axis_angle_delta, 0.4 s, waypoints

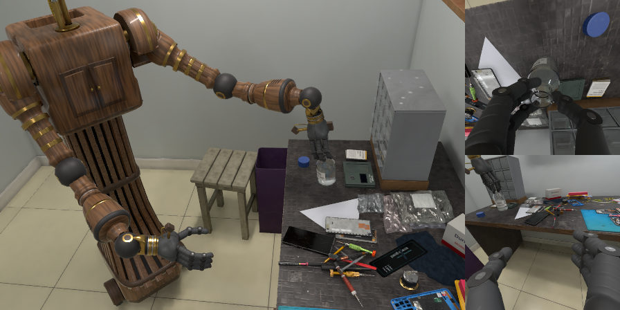R 682 55 98, 45 86 -25, 89 -46 0, 100, tips 0 -61 145, 23 57 147, 0 57 147, -23 57 147. L 649 616 156, 21 14 -97, -54 84 0, 32, tips 0 24 145, 23 -11 146, 0 -25 147, -23 -10 147. Camera 1425 -279 1014, -69 43 -59, 59 81 -9

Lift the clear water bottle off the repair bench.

right position: 0.0 -0.1 0.0; gripper: 9.5; thumb: 0.0 0.3 -0.1; index: 0.0 -0.4 0.0; middle: 0.0 -0.4 0.0; ring: 0.0 -0.4 0.0
left position: 1.2 -9.4 0.5; rotation: -0.03 0.05 -1.00 14.5; gripper: 1.7; thumb: 0.0 -1.1 -0.4; index: 0.0 0.1 0.0; middle: 0.0 0.8 -0.2; ring: 0.0 0.6 -0.2
